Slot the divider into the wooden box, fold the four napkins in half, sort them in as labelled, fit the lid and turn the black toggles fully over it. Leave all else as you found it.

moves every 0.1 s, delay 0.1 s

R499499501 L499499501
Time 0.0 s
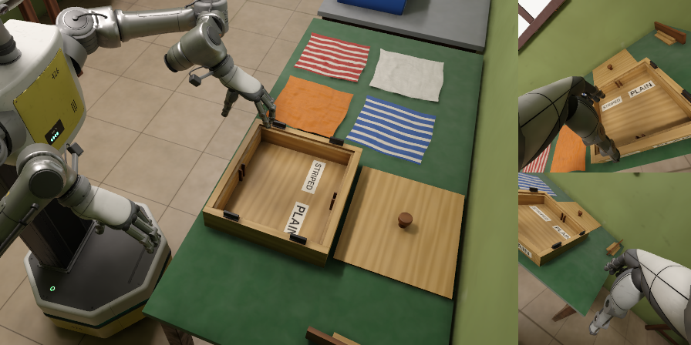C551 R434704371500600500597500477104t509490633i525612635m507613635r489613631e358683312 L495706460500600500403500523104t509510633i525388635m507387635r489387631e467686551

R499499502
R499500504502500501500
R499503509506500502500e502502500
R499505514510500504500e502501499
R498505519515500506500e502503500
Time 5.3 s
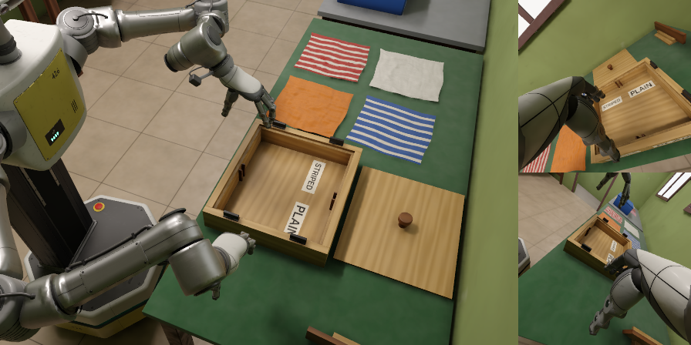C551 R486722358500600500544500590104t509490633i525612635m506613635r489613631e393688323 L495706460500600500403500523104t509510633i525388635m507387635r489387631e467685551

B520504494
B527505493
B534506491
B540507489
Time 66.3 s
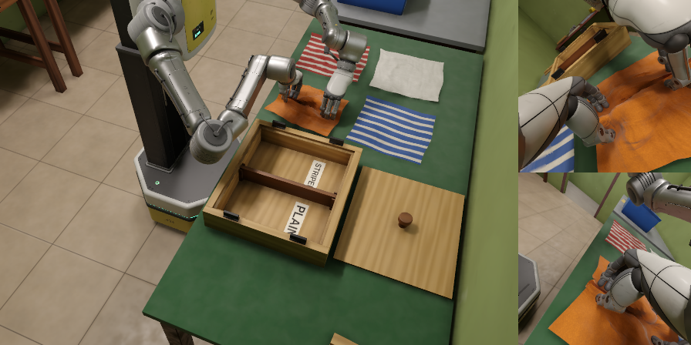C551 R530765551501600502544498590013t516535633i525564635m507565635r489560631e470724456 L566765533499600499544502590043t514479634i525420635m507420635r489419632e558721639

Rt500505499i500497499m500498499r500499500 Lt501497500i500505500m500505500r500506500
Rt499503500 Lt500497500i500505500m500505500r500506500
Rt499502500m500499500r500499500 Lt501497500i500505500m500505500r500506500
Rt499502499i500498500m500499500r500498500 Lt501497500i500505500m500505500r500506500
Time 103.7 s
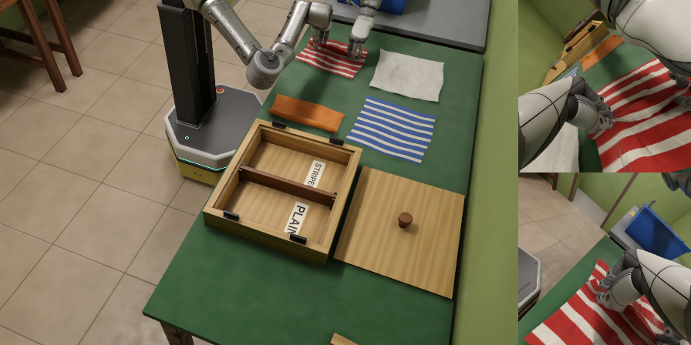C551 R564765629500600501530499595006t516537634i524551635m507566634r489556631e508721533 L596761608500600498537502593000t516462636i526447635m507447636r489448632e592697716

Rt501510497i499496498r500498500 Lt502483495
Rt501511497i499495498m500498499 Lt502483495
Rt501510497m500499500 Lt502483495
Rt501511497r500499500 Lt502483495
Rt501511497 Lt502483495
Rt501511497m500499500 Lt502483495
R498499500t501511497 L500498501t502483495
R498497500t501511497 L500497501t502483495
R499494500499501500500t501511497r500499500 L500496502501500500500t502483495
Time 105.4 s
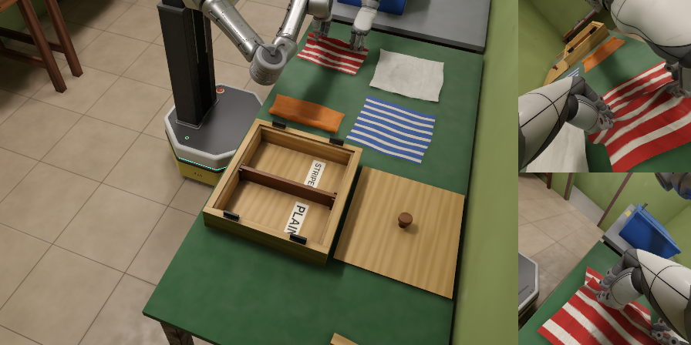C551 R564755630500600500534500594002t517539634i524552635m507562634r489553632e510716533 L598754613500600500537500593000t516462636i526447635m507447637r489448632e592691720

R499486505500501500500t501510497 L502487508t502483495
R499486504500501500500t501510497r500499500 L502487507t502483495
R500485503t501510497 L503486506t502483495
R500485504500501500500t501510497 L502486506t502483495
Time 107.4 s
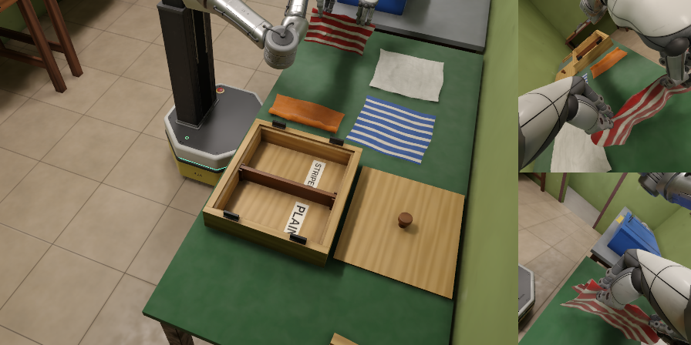C551 R566733636500600500537500593002t517539634i525552635m507562634r489554632e520703536 L602733622500600500537500593000t516462636i526447635m507447636r489448632e591679728

Rt501510497 Lt502483495
Rt501510497 Lt502483495
Rt501510497 Lt502483495
Rt501510497 Lt502483495
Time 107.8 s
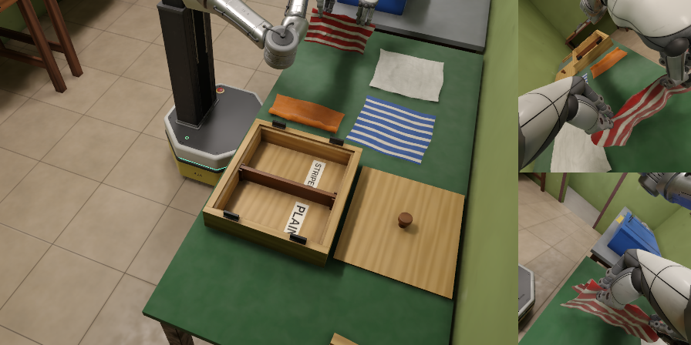C551 R566733636500600500537500593002t517539634i525552635m507562634r489554632e520703536 L602733622500600500537500593000t516462636i526447635m507447636r489448632e591679728

Rt501510497 Lt502483495
Rt501510497 Lt502483495
Rt501510497 Lt502483495
Rt501510497 Lt502483495
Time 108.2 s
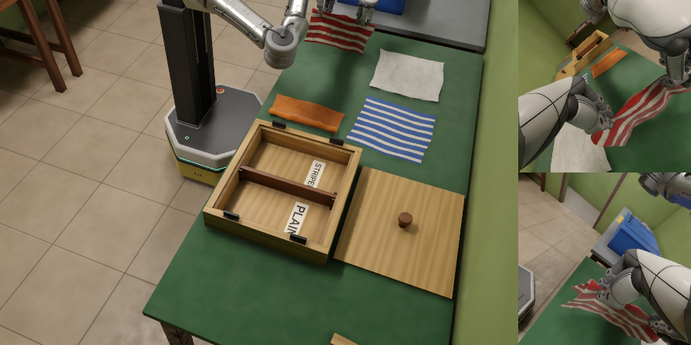C551 R566733636500600500537500593002t517539634i525552635m507562634r489554632e520703536 L602733622500600500537500593000t516462636i526447635m507447636r489448632e591679728

Rt501510497 Lt502483495
Rt501510497 Lt502483495
R498500500t501510497 Lt502483495
R498500499t501510497 L499500498t502483495
R497501496t501510497 L498501496t502483495
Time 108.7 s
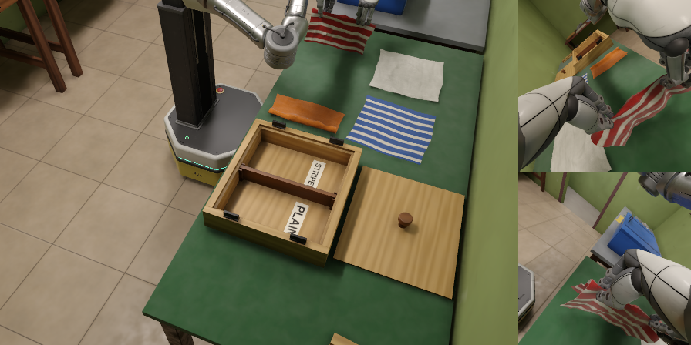C551 R566733636500600500537500593002t517539634i525552635m507562634r489554632e520703536 L602733622500600500537500593000t516462636i526447635m507447636r489448632e591679728

R495502493500501500500t501510497 L497502493t502483495
R494503491t501510497 L496503490t502483495
R494505488t501510497r500498499 L495504488t502483495
R493506487t501510497 L495505487t502483495
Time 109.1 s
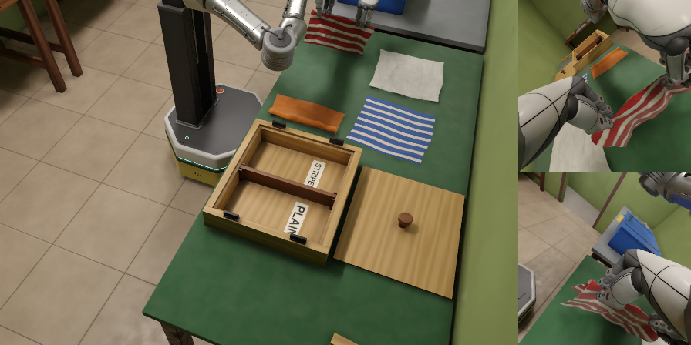C551 R564734634500600500538500593002t517539634i525552635m507562634r489554632e517703534 L601734619500600500537500593000t516462636i526447635m507447636r489448632e592680726

R493507487t501510497 L494506486t502483495
R493507487t501510497 L494507486t502483495
R493508487t501510497 L495508487t502483495
R494508488t501510497 L495508487t502483495
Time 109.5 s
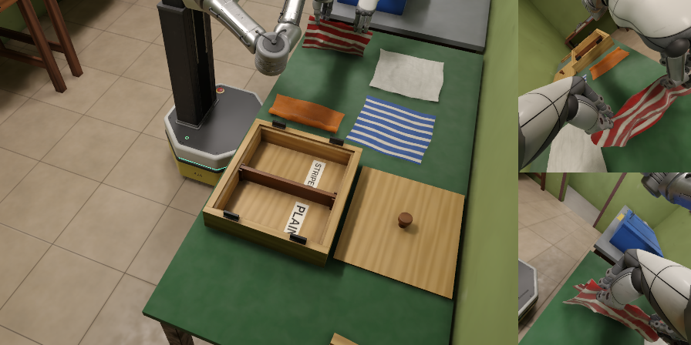C551 R562737628500600500538500593002t517539634i525552635m507562634r489554632e512705530 L598737614500600500537500593000t516462636i526447635m507447637r489448632e592681721

R494509489t501510497 L495509488t502483495
R493510488t501510497 L495510488t502483495
R493511489t501510497 L495511489t502483495
R494511489t501510497 L495511489t502483495
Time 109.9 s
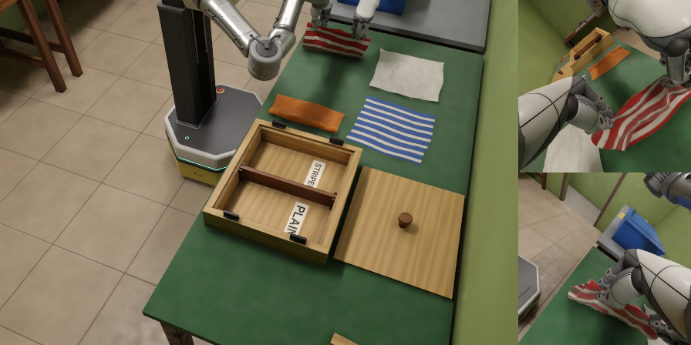C551 R560741623500600500538500593002t517539634i525552635m507562634r489554632e507707526 L596741608500600500537500593000t516462636i526447635m507447637r489448632e593684716

R494511489t501510497 L495511489t502483495
R494511489t501510497 L495511489t502483495e500505487
R494512489t501510497 L495511489t502483495
R494511489t501510497 L496511489t502483495
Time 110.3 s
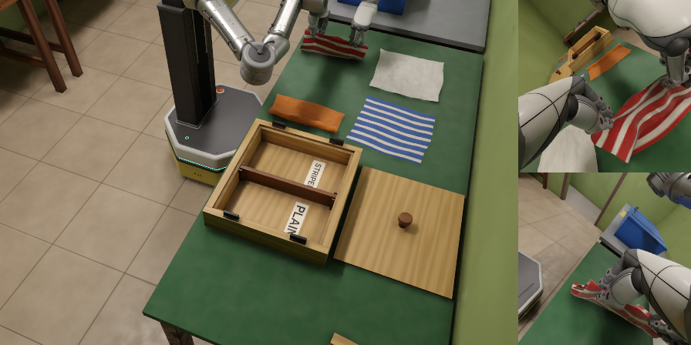C551 R558745618500600500537500593002t517539634i525552635m507562634r489554632e501709523 L594745604499600500537500593000t516462636i526447635m507447637r489448632e593686712

R494511489t501510497 L495511489t502483495
R494511489t501510497 L495510489t502483495
R494511490t501510497 L495510489t502483495
R494511490t501510497 L495510489t502483495
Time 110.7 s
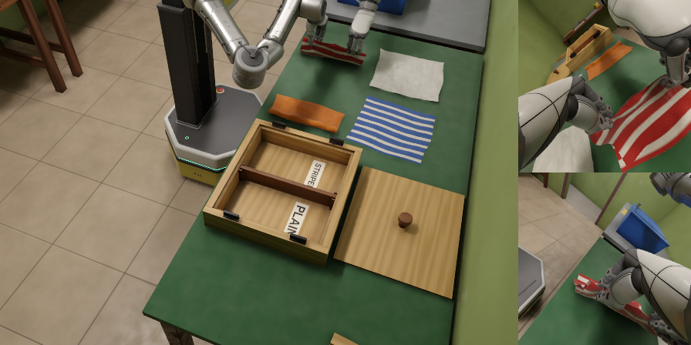C551 R556750613500600500538500593002t517539634i525552635m507562634r489554632e496710521 L592750599500600500537500593000t516462636i526447635m507447637r489448632e593689707

R494511489t501510497 L496510490t502483495
R493511489t501510497 L495510490t502483495
R493510489t501510497 L495509489t502483495
R493510489t501510497 L495509488t502483495
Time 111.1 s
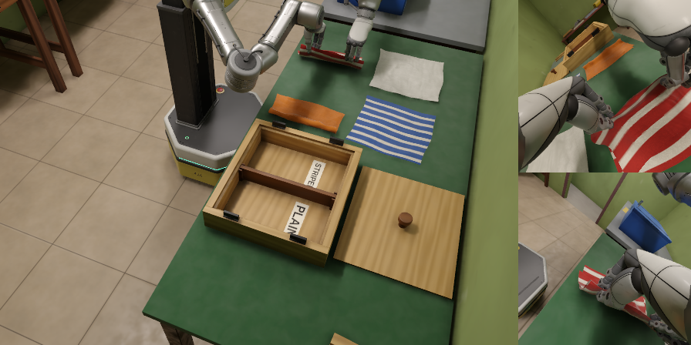C551 R554755608500600500538500593002t517539634i525552635m507562634r489554632e490712518 L591755594500600500537500593000t516462636i526447635m507447637r489448632e592692702

R494509489t501510497 L495508489t502483495
R494509488t501510497 L495508489t502483495
R493508488t501510497 L495508489t502483495
R493508488t501510497 L495507488t502483495
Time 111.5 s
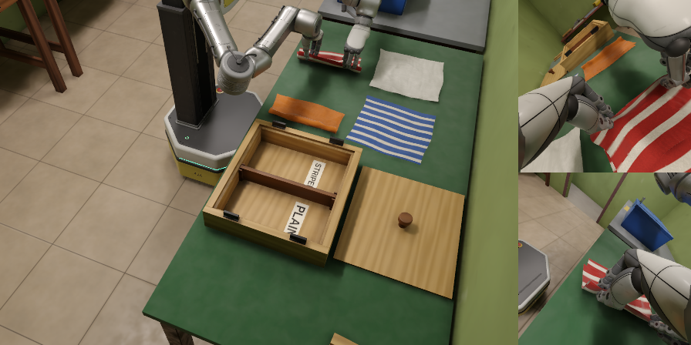C551 R552759603500600500537500593002t517539634i525552635m507562634r489554632e485712516 L588759588500600500537500593000t516462636i526447635m507447637r489448632e591695697

R493508488t501510497 L495506488t502483495
R494507489t501510497 L495506489t502483495
R495505490t501510497 L496505491t502483495e497502489
R495504493t501510497 L497503493t502483495
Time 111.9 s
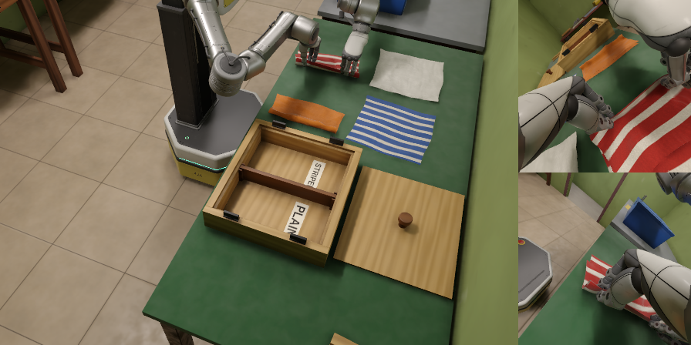C551 R550762598500600500537500593002t517539634i525552635m507562634r489554632e479711514 L586762583500600501537500593000t516462636i526447635m507447637r489448632e590698691

R496503496t501510497 L498501496t502483495
R497501498t501510497 Lt502483495
Rt501510497 Lt502483495
Rt501510497 L500499501t502483495
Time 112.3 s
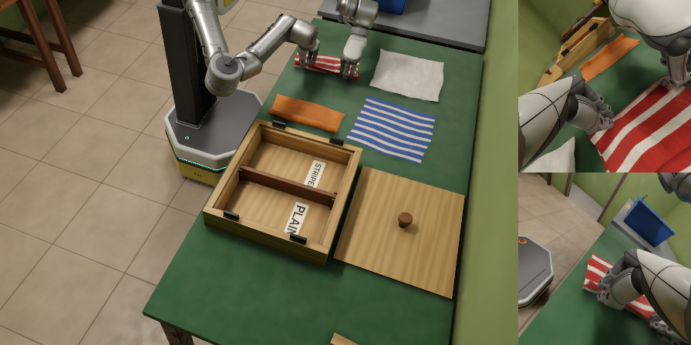C551 R549763595500600500537500593002t517539634i525553635m507562634r489554632e477711513 L585763581500600500537500593000t516462636i526447635m507447637r489448632e589698689

Rt501510497 Lt502483495
Rt501510497 Lt502483495
R499501501t501510497 Lt502483495
R499502501t501510497 L500500501499500500500t502483495
R499503501t501510497 L500501502498500500500t502483495
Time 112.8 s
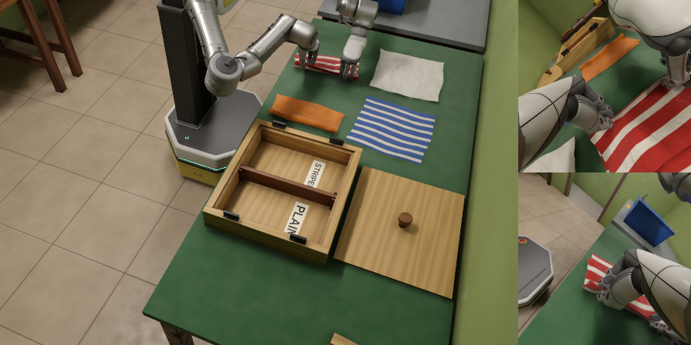C551 R549763595500600500537500593002t517539634i525553635m507562634r489554632e477711513 L585763580500600500537500593000t516462636i526447635m507447637r489448632e589698689

R499503501t501510497 L500502502t502483495
R498502501t501510497 Lt502483495
Rt501510497 L500500501499500500500t502483495
Rt501510497 Lt502483495
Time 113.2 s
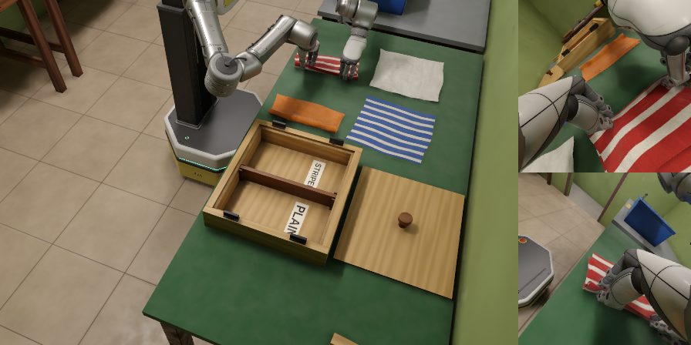C551 R549764595500600500538500593002t517539634i525552635m507562634r489554632e477711513 L585764580499600499537502593000t516462636i526447635m507447637r489448632e589699690

Rt501510497 Lt502483495
Rt501510497 Lt502483495
Rt501508497i498495498m500501500r500501500 Lt502485496i498505498m499503498r500498500
Rt499498499i500508501m500509501r500510500 Lt500497498i499494501m500492500r500490501
Rt497484500i501524502m500517501r500520500 Lt498511498i500480501m500480499r500479501
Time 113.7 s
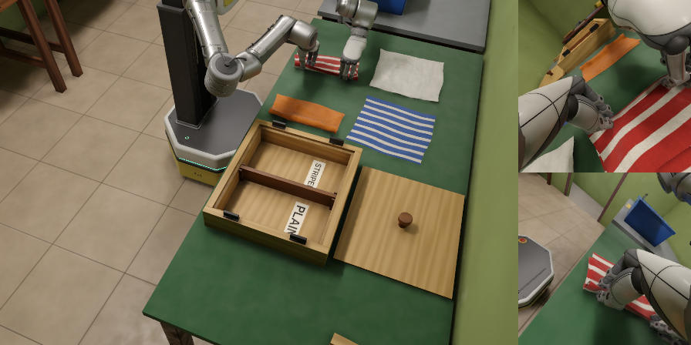C551 R549764595500600500538500593003t517539634i525553635m507563634r489555632e476711513 L585764580499600498537502593000t516461636i526446635m507446637r489447632e589699690

Rt497479501i501526501m500518501r500523500 Lt497517499i500480500m500477499r500476501
Ri499523499m500512500r500514499 Li500480499m499483499r500486499
Ri498521498r500511499 Li499490500r500491499
Ri498515498 Li499495500r500496499
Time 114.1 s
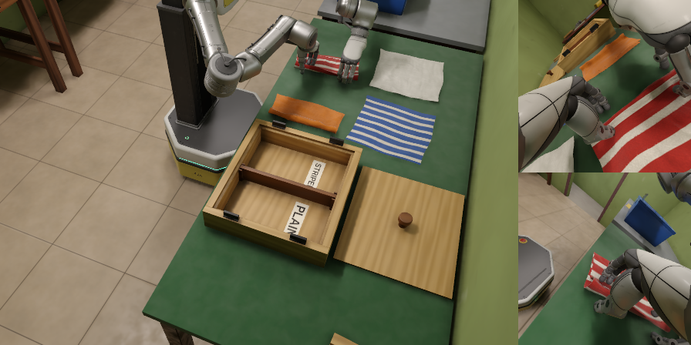C551 R549764595500600500538500593045t513520635i525579635m507583635r489578632e476711513 L585764580499600498537502593038t514476635i525423635m506422635r489423632e589699690

Ri500505500r500505500 Lm500499500
Ri501496501
Ri501494501m499501501
hold
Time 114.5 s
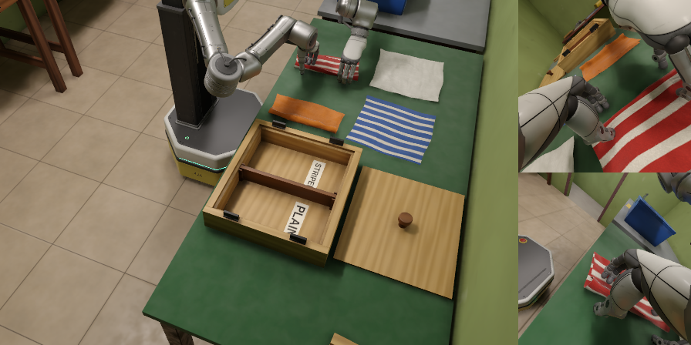C551 R549765595500600500538500593050t513518634i524587635m507583635r488584631e476712513 L585764580499600498537502593041t514478635i525420636m506420635r489420631e589699690

Ri500497500
Rm500502500
Ri500499500
R500500501
hold
R500499501
R500496501 L499496501
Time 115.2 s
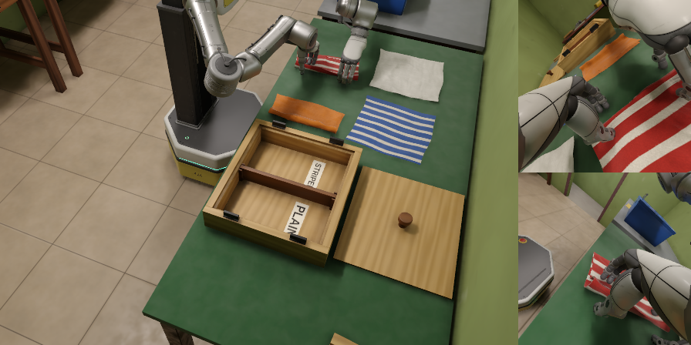C551 R549765595500600500538500593049t513518635i525583635m506584635r488584631e476712513 L585764580499600498537502593041t514478635i525420636m506420635r489420631e589699690

R500492501 L499492501
R499485501m500499500 L499484501501500499500
R499478501 L500478501
R499475502 L500475501
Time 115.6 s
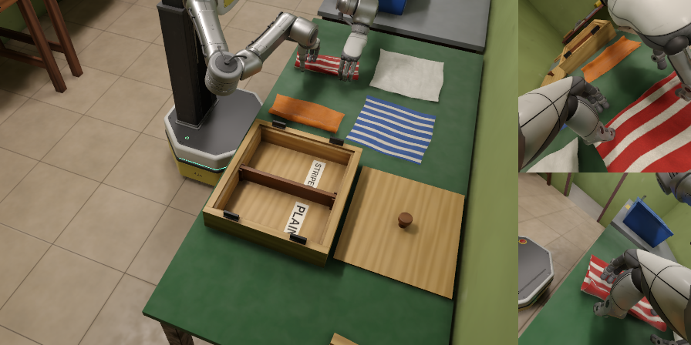C551 R549760595500600500538500593049t513518635i525583635m506584635r488584631e477710513 L585760580500600499537501593041t514478635i525420636m506420635r489420631e589697690

R500475502500499500500 L500475502501500500500
R502479503 L502478504
R505482506 L504481506
R509484509 L508484509
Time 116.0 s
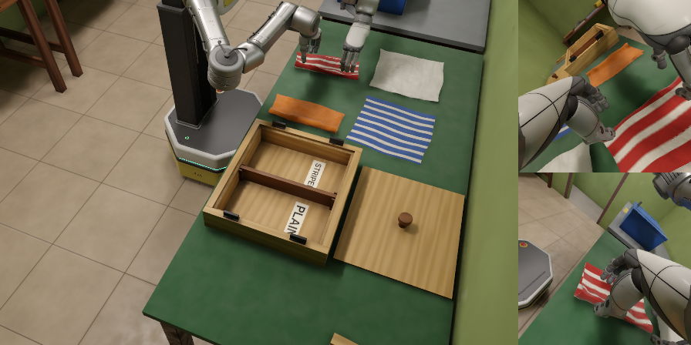C551 R550750596500600500537500593049t513518635i525583635m506584635r488584631e478704512 L586750581500600500537500593041t514478635i525420636m506420635r489420631e590691690

R512484512 L512485512e502491508
R515486515 L516486515e503489508
R518487518 L518486517e503491510
R522488520 L521487520
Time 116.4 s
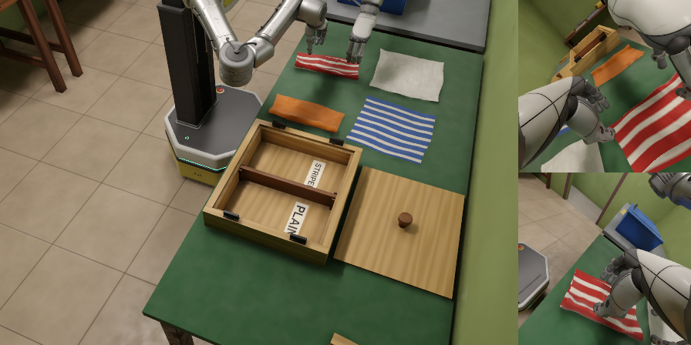C551 R555745601500600500537500593049t513518635i525583635m506584635r488584631e486702514 L592744586500600500537500593041t514478635i525420636m506420635r489420631e592687695

R525487522 L525487523
R528490526 L528491526
R531491529 L530491528
R534492531 L534492531
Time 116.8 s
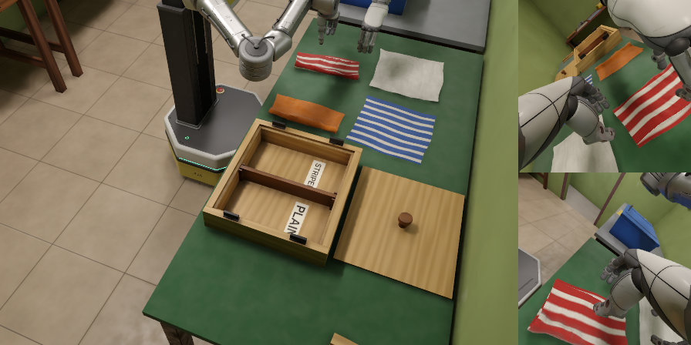C551 R567740611499600500537500593049t513518635i525583635m506584635r488584631e501702521 L604740596500600500537500593041t514478635i525420636m506420635r489420631e593685702

R536493532 L536493532
R538494534 L538494534e500498513
R539495535 L538496535500500500500e500499511
R535497531 L534496532e500501507
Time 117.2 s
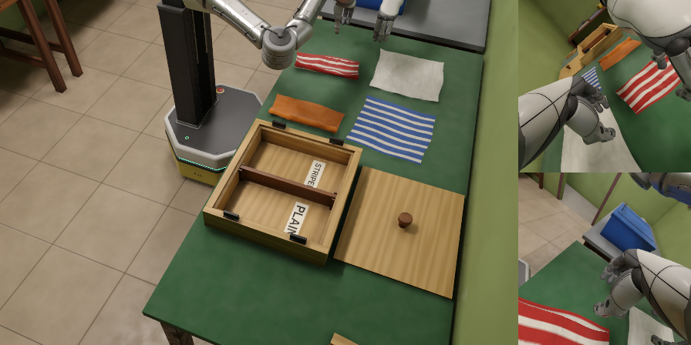C551 R584737625499600500537501593049t513518635i525583635m506584635r488584631e518701534 L620737610500600499537501593041t514478635i525420636m506420635r489420631e593685710

R529499526 L529498527e500500503
R520498518501501498500 L520498518
R512498511 L512499510
R505499504501500499500 L505499505
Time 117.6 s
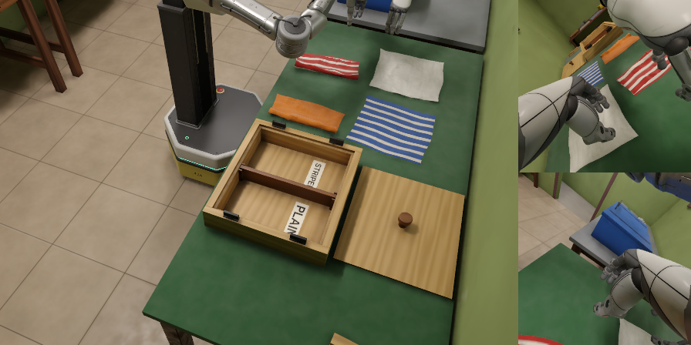C551 R595737635499600500537500593049t513518635i525583635m506584635r488584631e529700546 L632737620500600499537501593041t514478635i525420636m506420635r489420631e593684714

L500499501
hold
hold
hold
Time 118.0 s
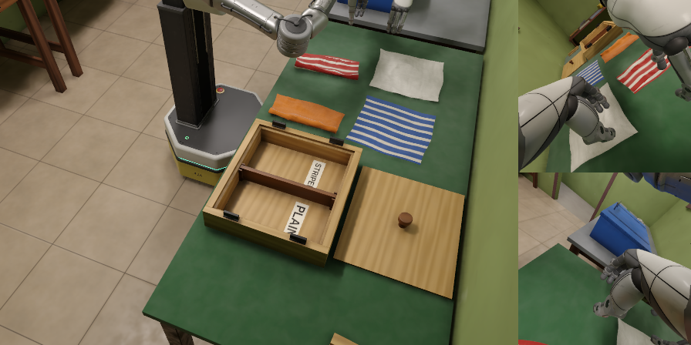C551 R596737636500600501537499593049t513518635i525583635m506584635r488584631e530700548 L633737621500600499537501593041t514478635i525420636m506420635r489420631e593684714

hold
hold
R498499499 L498499499
hold
R499499499
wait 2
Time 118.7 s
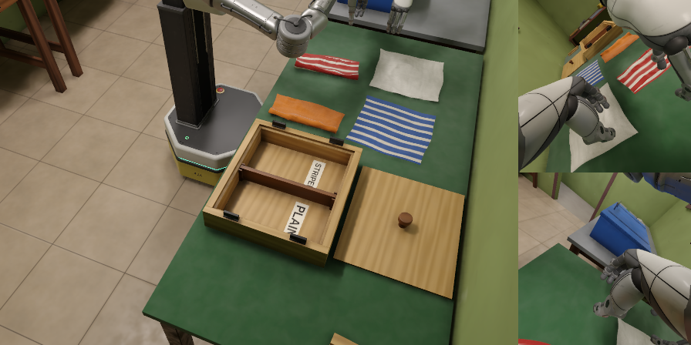C551 R596737635500600501537499593049t513518635i525583635m506584635r488584631e530700548 L632737621500600499537501593041t514478635i525420636m506420635r489420631e593684713

B502498500
B509493500
B518486500
B528479501
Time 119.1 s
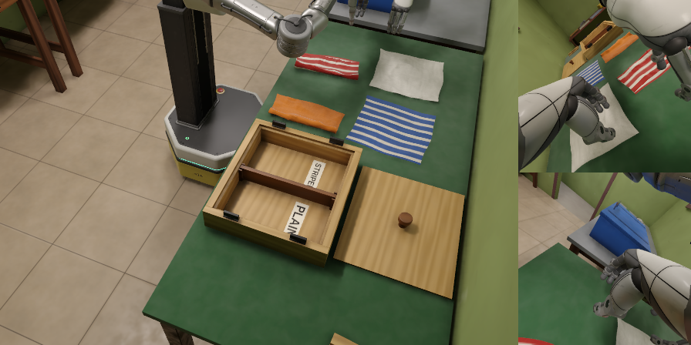C551 R597736634500600500537500593049t513518635i525583635m506584635r488584631e531700546 L633736620500600499537501593041t514478635i525420636m506420635r489420631e594684712

B536473501
B542469501
B544467500
B544468500
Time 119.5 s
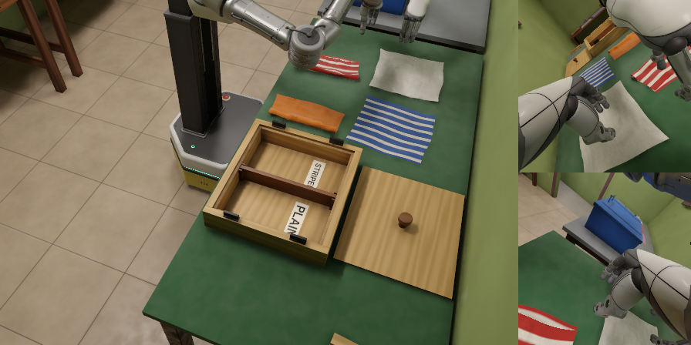C551 R607737618500600501537499593049t513518635i525583635m506584635r488584631e540700530 L643737604500600499537501593041t514478635i525420636m506420635r489420631e603684696

B541470501
B535474501
B528479500
B519486500
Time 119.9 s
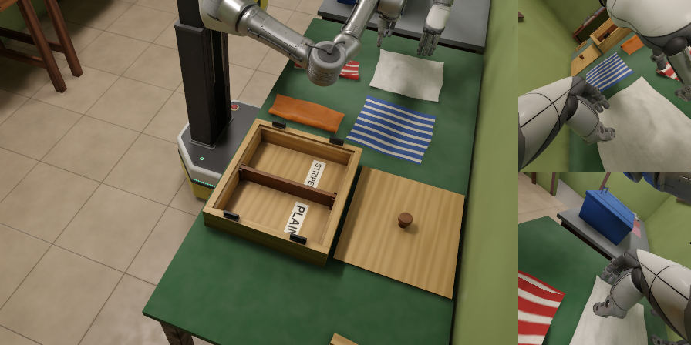C551 R618737600500600501537499593049t513518635i525583635m506584635r488584631e552700512 L655737585500600500537500593041t514478635i525420636m506420635r489420631e614684678

hold
hold
hold
hold
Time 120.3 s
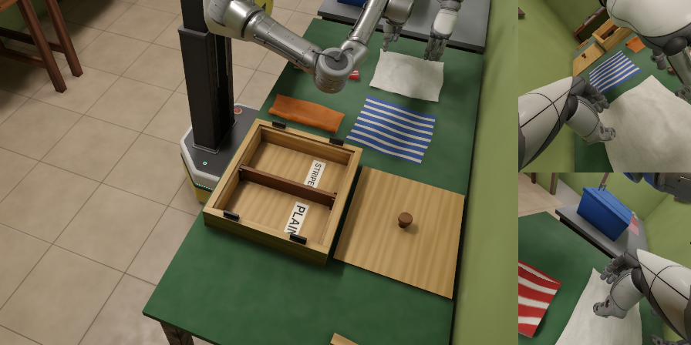C551 R621737594500600501537499593049t513518635i525583635m506584635r488584631e555700507 L658737580500600500537500593041t514478635i525420636m506420635r489420631e618684673

hold
hold
hold
hold
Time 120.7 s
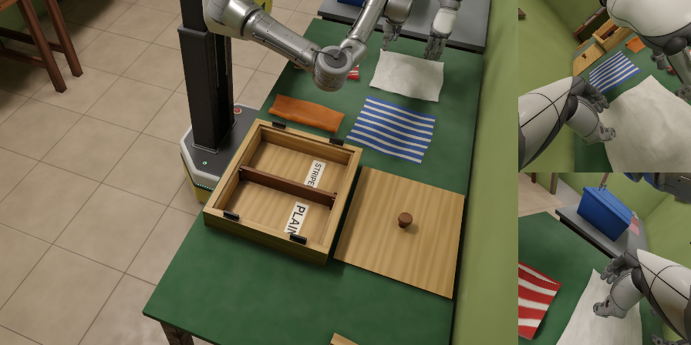C551 R621737595500600501537499593049t513518635i525583635m506584635r488584631e555700507 L658737580500600499537501593041t514478635i525420636m506420635r489420631e618684673

hold
hold
R500501499t500499499i500501500m500501500r500501500 L500501499
R502503499t499495499i500505500m500505500r500504500 L501503499t499504499i500496499m500496500r500496500
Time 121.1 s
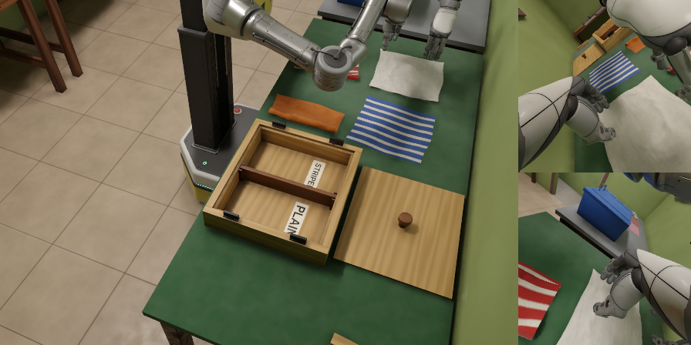C551 R621737595500600501537499593049t513518635i525583635m506584635r488584631e555700507 L658737581500600499537501593041t514478635i525420636m506420635r489420631e618684673

R504507499t499492500i500508500m500508500r500508500 L503507499t499507499i500493500m500493500r500493500
R506511499t499492500i500509500m500508500r500509500 L506510499t498510499i500490500m500490500r500490500
R508515498 L508515499t498510500i500490500m500490500r500490500
R509518498r500502500 L509518498
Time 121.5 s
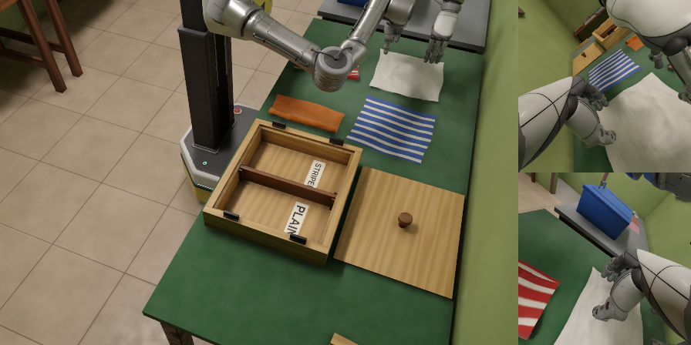C551 R623740595500600501537499593064t512511634i525591635m506591635r488592632e556702508 L660740580500600499537501593055t513485634i525413635m506413635r489413631e618686671

R508520499 L508520498500500500500
R507520499t500499500 L506520498
R504520499 L503520499
R501521499 L502520500
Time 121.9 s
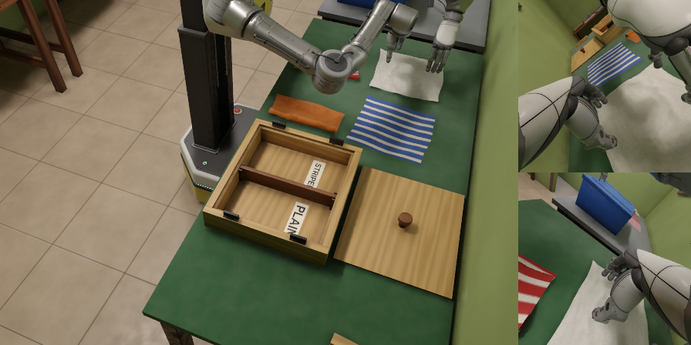C551 R628749594500600501537499593069t512509634i525594635m506593635r488594631e556706511 L664749579499600499537501593068t512491634i525407635m506407635r489406631e617691666

R500521499 L500520500
R500520500 L499520500e499509489
R499518500 L498518499
R498514500 L499513500
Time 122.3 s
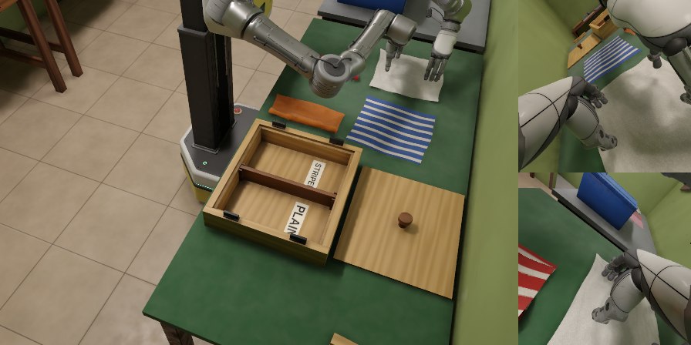C551 R628758594500600501537499593069t512508634i525594635m506593635r488594631e555711512 L664758579499600499537501593068t512491634i525407635m506407635r489406631e616696663

R498509500 L498509501
R499505500 L498504500
L498501500
hold
